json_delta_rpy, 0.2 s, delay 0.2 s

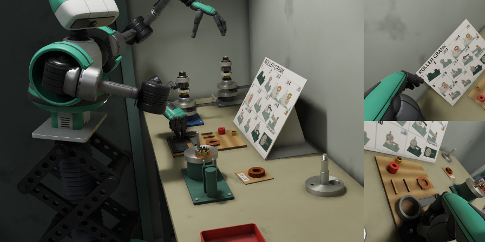R 356 109 32, 3 -2 -100, 80 -60 3, 0, tips 15 38 125, 16 56 126, 6 44 74, -10 40 66, -21 39 59. L 480 294 384, 0 -1 -100, -100 1 0, 96, tips 15 12 123, 21 -106 124, 4 -106 125, -13 -107 122, -28 -104 102. Base. Camera 581 -1564 660, -12 94 -32, 99 10 -8

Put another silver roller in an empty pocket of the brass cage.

{"right": {"position": {"x": -0.2, "y": -0.3, "z": 3.9}, "thumb": {"thumb_x": -0.6, "thumb_y": 1.7, "thumb_z": 0.2}, "index": {"index_x": 0.1, "index_y": -1.3, "index_z": 0.2}, "middle": {"middle_x": 0.0, "middle_y": 0.1, "middle_z": -2.6}, "ring": {"ring_x": 0.0, "ring_y": -0.1, "ring_z": -2.6}, "little": {"little_x": 0.7, "little_y": 1.1, "little_z": -1.3}}}
